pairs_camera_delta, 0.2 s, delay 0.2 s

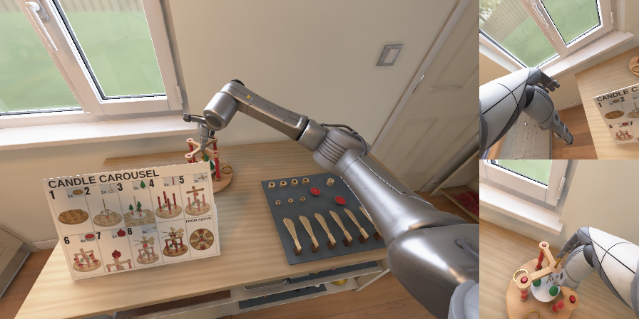R -145 -64 716, -30 72 63, -13 -68 72, 22, tips 14 24 134, 16 78 136, 7 47 79, -10 43 71. L -538 -32 281, 0 75 66, 41 60 -68, 104, tips 9 10 133, 25 -112 135, 6 -113 135, -11 -113 131. Base. Camera 1389, 0 -75 -66

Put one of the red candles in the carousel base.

R: position x=+32 y=-28 z=-23 rotation rx=+0.0 ry=+2.1 rz=-0.1 grip=+1 thumb thumb_x=+0 thumb_y=+0 thumb_z=+0 index index_x=+0 index_y=-1 index_z=+0 middle middle_x=+0 middle_y=+0 middle_z=+1 ring ring_x=+0 ring_y=+0 ring_z=+0 | L: position x=+0 y=+0 z=+0 | base forward=+0 left=+0 turn_left=+0.0
